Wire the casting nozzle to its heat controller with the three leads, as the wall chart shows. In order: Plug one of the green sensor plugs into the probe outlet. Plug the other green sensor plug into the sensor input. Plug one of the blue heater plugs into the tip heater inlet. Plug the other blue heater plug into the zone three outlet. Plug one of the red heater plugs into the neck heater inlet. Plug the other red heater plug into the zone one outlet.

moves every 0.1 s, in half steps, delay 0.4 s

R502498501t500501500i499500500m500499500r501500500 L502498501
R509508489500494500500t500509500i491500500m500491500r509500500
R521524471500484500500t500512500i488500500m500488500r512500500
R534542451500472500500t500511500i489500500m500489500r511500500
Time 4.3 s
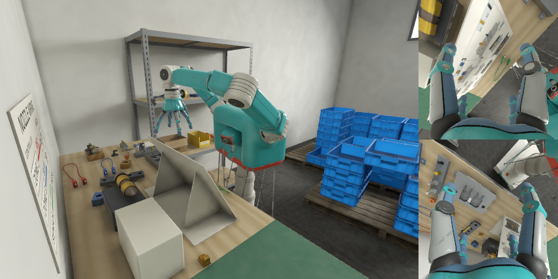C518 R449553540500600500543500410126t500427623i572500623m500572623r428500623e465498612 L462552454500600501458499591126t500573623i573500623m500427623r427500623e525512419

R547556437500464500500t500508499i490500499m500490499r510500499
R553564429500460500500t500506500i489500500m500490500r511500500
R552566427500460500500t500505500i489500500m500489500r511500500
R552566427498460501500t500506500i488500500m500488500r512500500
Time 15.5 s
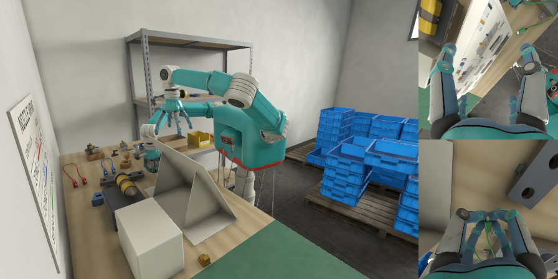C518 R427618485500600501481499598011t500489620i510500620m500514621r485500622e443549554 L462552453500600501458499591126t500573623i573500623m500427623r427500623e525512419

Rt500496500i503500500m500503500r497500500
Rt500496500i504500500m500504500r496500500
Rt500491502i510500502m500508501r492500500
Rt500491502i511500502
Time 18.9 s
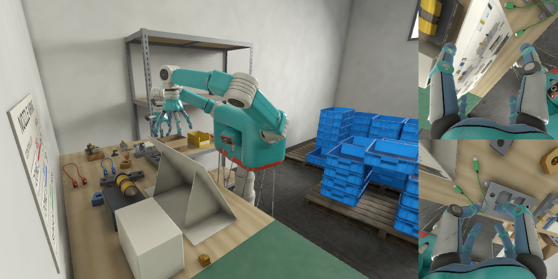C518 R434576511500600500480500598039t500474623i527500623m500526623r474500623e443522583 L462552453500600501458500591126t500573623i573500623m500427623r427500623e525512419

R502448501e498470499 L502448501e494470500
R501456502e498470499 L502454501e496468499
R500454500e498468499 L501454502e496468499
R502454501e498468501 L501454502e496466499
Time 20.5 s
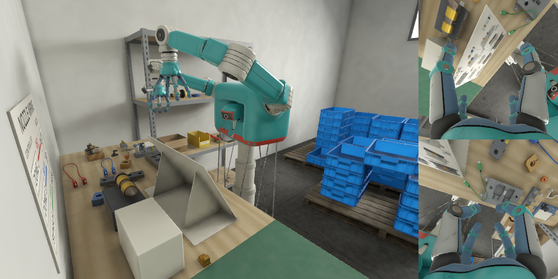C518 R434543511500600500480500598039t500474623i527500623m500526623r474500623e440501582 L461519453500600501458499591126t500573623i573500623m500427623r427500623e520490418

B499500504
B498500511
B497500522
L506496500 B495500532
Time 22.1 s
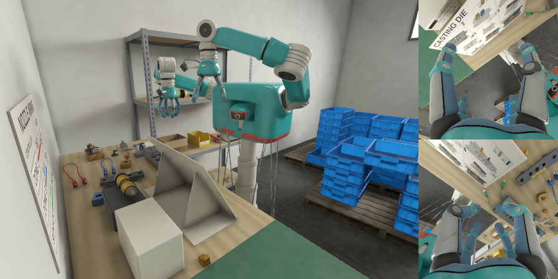C518 R455543478500600500445500584039t500474623i527500623m500526623r474500623e435501550 L501519435500600501428499569126t500573623i573500623m500427623r427500623e565491421

B489525604
B492527599
L499498498 B493529595
B494531585
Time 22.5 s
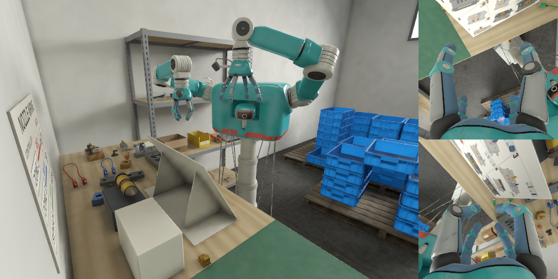C518 R473543462500600500428500569039t500474623i527500623m500526623r474500623e437501527 L528519431500600501414499551126t500573623i573500623m500427623r427500623e593491432

B495533575
B496536564
R498498501 B497538551
B497539538
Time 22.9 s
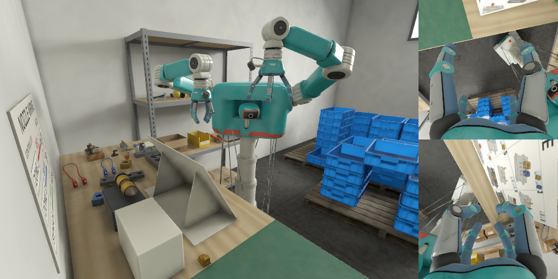C518 R493543450500600500414500552039t500474623i527500623m500526623r474500623e444501505 L553519431500600501405499531126t500573623i573500623m500427623r427500623e617491447

L498498501 B498541525
L495496504 B500542519
R502496506 L499494504498502501500 B502543512
B504544500
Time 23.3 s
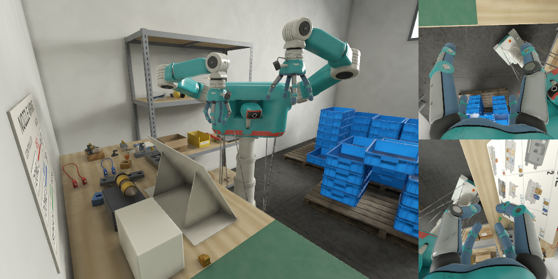C518 R508543443500600500408500538039t500474623i527500623m500526623r474500623e451501489 L570519433499600501401499516126t500573623i573500623m500427623r427500623e632491459

B506545504
B509545513
B512547517
L504500499 B515548525
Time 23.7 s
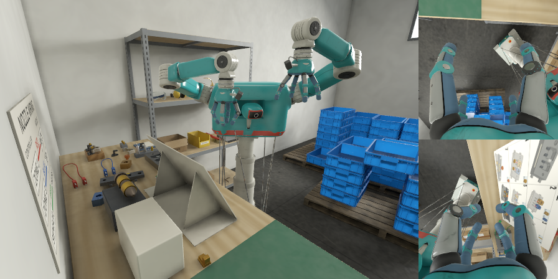C518 R514543439500600500405500532039t500474623i527500623m500526623r474500623e455501481 L577519433499600500401499510126t500573623i573500623m500427623r427500623e637491465

B517549534
B519550541
L502498501 B521552546
B523554551
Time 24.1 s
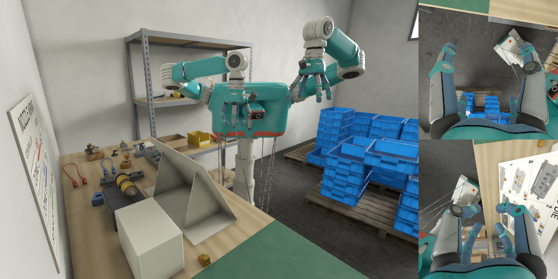C518 R524543431500600500402500522039t500474623i527500623m500526623r474500623e461501468 L587519431499600500400499500126t500573623i573500623m500427623r427500623e643491468

R501498498 L502498499 B524556555
B525558558
R502498501 B526561560
B525563560
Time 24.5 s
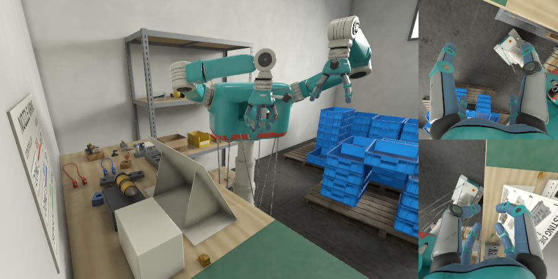C518 R545543416500600500400500503039t500474623i527500623m500526623r474500623e475501442 L607519429499600500402499481126t500573623i573500623m500427623r427500623e655491475

B525565559
B524568555
B523571552
B521573548
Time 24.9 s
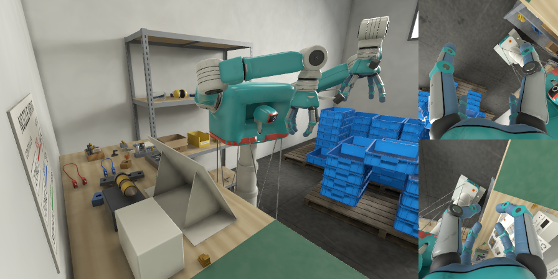C518 R576543404500600500402500480039t500474623i527500623m500526623r474500623e500501413 L633519430499600500409499459126t500573623i573500623m500427623r427500623e668491487

B519575543
B517578537
B515580528
B514582520
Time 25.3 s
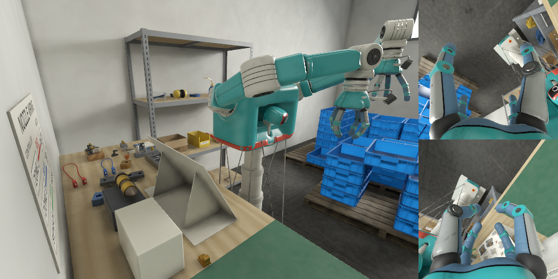C518 R607543398500600500409500458039t500474623i527500623m500526623r474500623e532501390 L656519437499600500421499439126t500573623i573500623m500427623r427500623e678491500

B513583512
B511585503
B510586494
R496496501 L496496501
